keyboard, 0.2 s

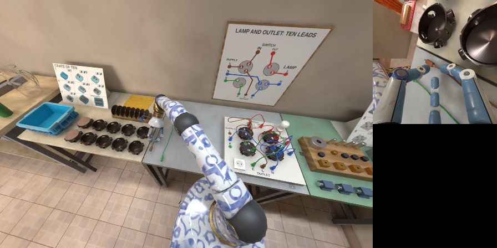R -212 674 409, -26 75 -61, 32 66 68, 24, tips 0 -20 146, 17 10 147, -17 10 147. Base. Head 12 52. Camera 716, 0 78 62, 100 0 0

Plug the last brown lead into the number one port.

> a3 f3 s14
